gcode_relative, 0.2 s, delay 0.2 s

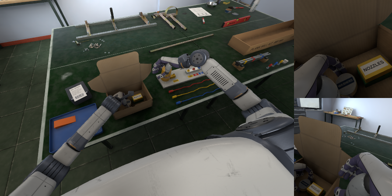R 535 -257 975, 4 56 -83, 95 24 20, 25, tips 15 26 124, 21 67 126, 4 67 125, -12 68 122, -27 70 109. L 549 -59 783, 1 -34 -94, -100 -4 0, 51, tips 14 -13 124, 24 -79 125, 6 -78 125, -10 -43 56, -22 -42 51. Base. Camera 116 -27 1425, 53 -22 -82, -38 -93 0

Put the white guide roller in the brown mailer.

T1 G91 G1 X0.0 Y0.0 Z0.0 A0.0 B0.0 C0.0 S25.5
T2 G91 G1 X-0.9 Y0.2 Z6.7 A0.0 B0.0 C0.0 S58.4
T2 M100 (thumb) 0.9 0.7 0.0
T2 M100 (ring) 0.0 0.5 3.7
T2 M100 (little) -0.1 0.5 2.6
